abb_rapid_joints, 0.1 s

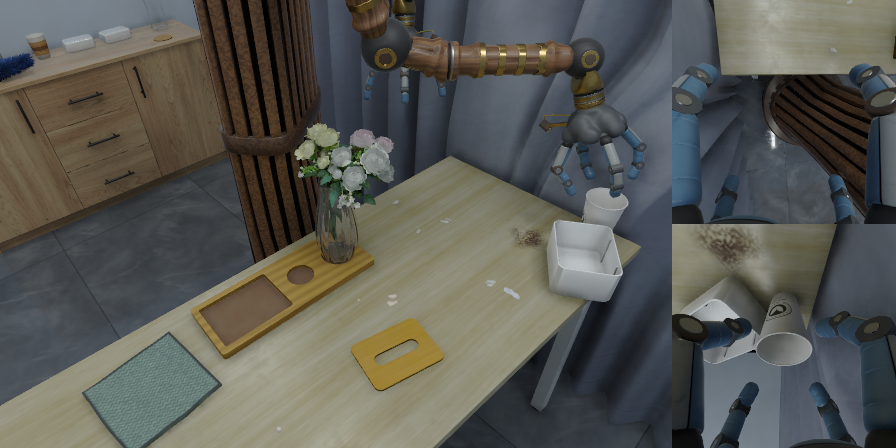R joints -49 18 43 76 -29 -72 -1, 715 -132 169, 33 -23 -91, 93 23 28, 110, tips 0 -65 179, 64 0 179, 0 65 179, -65 0 179. L joints -36 -50 15 134 25 -75 119, 225 190 223, 6 -29 -96, 11 -95 29, 195, tips 0 110 179, 110 0 179, 0 -110 179, -110 0 179. Torso joints 658. Base. Camera 351 -1127 806, -21 75 -63, 97 22 -6
T_ROB_R: MoveAbsJ [-49.4,18.2,43.3,76.4,-28.9,-72.3,-1.0], vmax, fine, tool0;
T_ROB_R: g_MoveTo 110.4;
T_ROB_R: Set_thumb [0.0,-65.3,178.7];
T_ROB_R: Set_index [64.2,-0.1,178.8];
T_ROB_R: Set_middle [0.0,64.7,178.9];
T_ROB_R: Set_ring [-64.5,0.3,179.1];
T_ROB_L: MoveAbsJ [-36.0,-49.6,15.3,134.1,25.5,-75.5,119.3], vmax, fine, tool0;
T_ROB_L: g_MoveTo 195.4;
T_ROB_L: Set_thumb [0.0,109.8,178.8];
T_ROB_L: Set_index [109.8,0.0,178.8];
T_ROB_L: Set_middle [0.0,-109.8,178.8];
T_ROB_L: Set_ring [-109.8,0.0,178.8];
Set_torso [658.2];
Set_base [0.0,0.0,0.0];

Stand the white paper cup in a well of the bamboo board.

T_ROB_R: MoveAbsJ [-48.2,18.4,43.2,74.1,-28.8,-69.6,-1.4], vmax, fine, tool0;
T_ROB_R: g_MoveTo 110.8;
T_ROB_R: Set_thumb [0.0,-65.1,178.6];
T_ROB_R: Set_index [64.5,-0.1,178.8];
T_ROB_R: Set_middle [0.0,65.2,179.1];
T_ROB_R: Set_ring [-64.8,0.3,179.2];
Set_base [-0.1,-0.2,0.0];
